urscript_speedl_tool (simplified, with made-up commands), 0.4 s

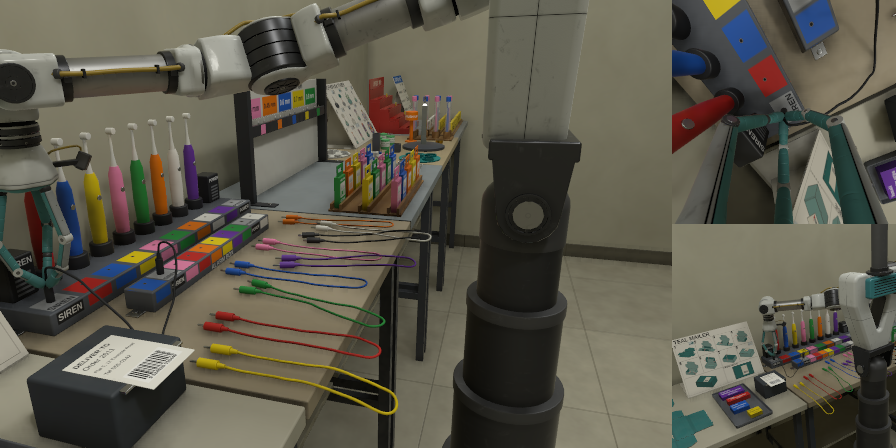R -442 317 721, 0 100 1, 22 1 -97, 1, tips 0 -6 199, 6 4 199, -6 2 199. Base. Camera 391, 0 31 95, 100 1 0

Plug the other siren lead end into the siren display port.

speedl(in_tool([0.000, 0.000, -0.003, 0.00, 0.00, 0.00]), a=5)
rq_move(219)
set_thumb([0.000, -0.046, 0.008])
set_index([0.046, 0.025, 0.010])
set_middle([-0.046, 0.027, 0.010])
set_base([0.000, 0.000, 0.000])
